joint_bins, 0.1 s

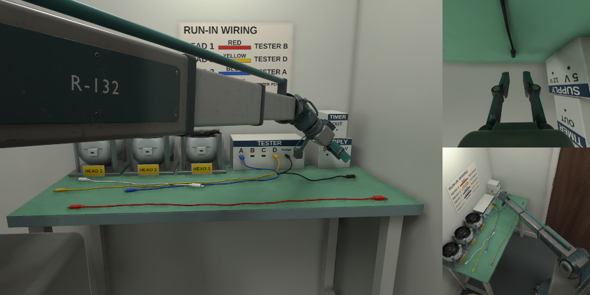R joints 33 84 223 223 -43 -56 65, 829 -661 77, 11 -74 -66, 99 14 0, 27. Torso joints 591. Base. Camera -69 -225 313, 97 -5 -22, -5 -100 -1

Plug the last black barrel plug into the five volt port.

128 128 128 128 128 128 128 72 128 128 128 128
